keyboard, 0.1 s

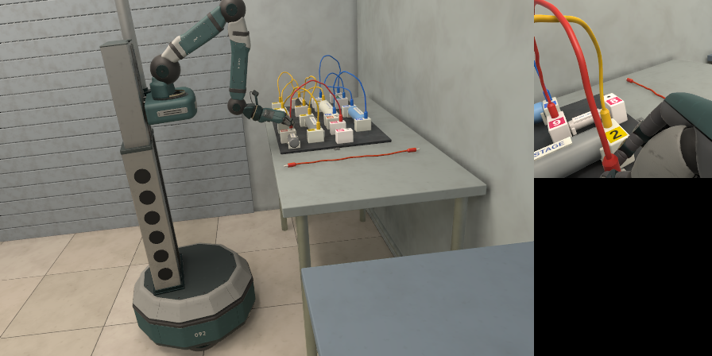R 48 480 1689, 58 61 54, 71 -6 -70, 2, tips 16 34 124, 16 58 125, 7 45 63. Base. Camera 1371, -4 39 92, 100 10 0

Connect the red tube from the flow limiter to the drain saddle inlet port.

> a1 f2 w1 k1 l1 x2 thumb 0 4 -2 index 1 -4 -3
